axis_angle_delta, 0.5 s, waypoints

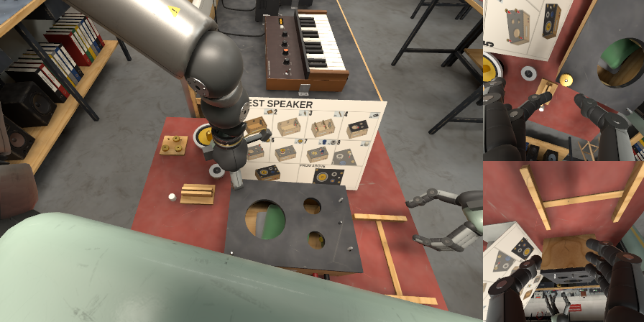R 363 -370 963, -6 57 -82, -99 -11 -1, 70, tips 0 -45 145, 23 44 147, 0 43 147, -23 43 147. L 362 98 1005, 0 0 -100, -84 -54 0, 35, tips 0 26 144, 23 -91 138, 0 -26 146, -23 -90 139. Base. Camera 121 14 1473, 52 12 -85, 23 -97 0

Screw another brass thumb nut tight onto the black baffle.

right position: 0.0 0.0 0.0; gripper: 7.1; thumb: 0.0 0.0 0.0; index: 0.0 0.0 0.0; middle: 0.0 0.0 0.0; ring: 0.0 0.1 0.0
left position: 0.1 0.3 0.4; rotation: 0.50 0.81 0.30 0.1; gripper: 3.8; thumb: 0.0 0.2 0.0; index: 0.0 -1.1 -0.8; middle: 0.0 -0.2 0.0; ring: 0.0 -1.2 -0.9
base: 0.0 0.0 0.0
